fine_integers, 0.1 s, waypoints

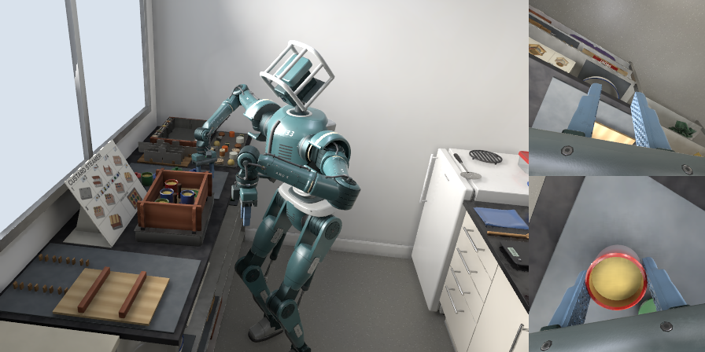R 224 -417 859, -1 17 -99, 100 5 0, 56. L 449 302 1086, 0 0 -100, 37 93 0, 34. Base. Camera 1108 1329 1838, -52 -73 -44, -83 55 6
22377,-41672,85925,-20740,-21874,-1796,5554,44862,30192,108649,-5919,-30822,12,3440,0,0,0

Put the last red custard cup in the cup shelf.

22993,-41187,92386,-20650,-21923,-1827,4614,44879,30186,108659,-5892,-30813,-38,3440,61,35,5
